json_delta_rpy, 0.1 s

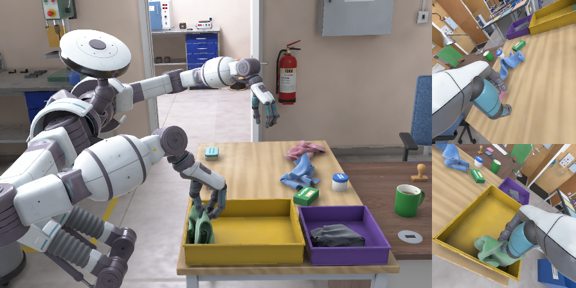R 557 -412 117, -9 0 -100, 100 -2 -9, 0, tips 16 42 153, 31 59 154, 6 63 155. L 781 278 156, 0 0 -100, -64 76 0, 41, tips 21 -27 153, 30 -88 155, 6 -88 154. Base. Camera 621 -1490 757, -3 93 -37, 100 2 -3

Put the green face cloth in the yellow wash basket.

{"right": {"position": {"x": 2.4, "y": -0.4, "z": -0.1}, "rotation": {"roll": -0.1, "pitch": 0.2, "yaw": 0.0}}}
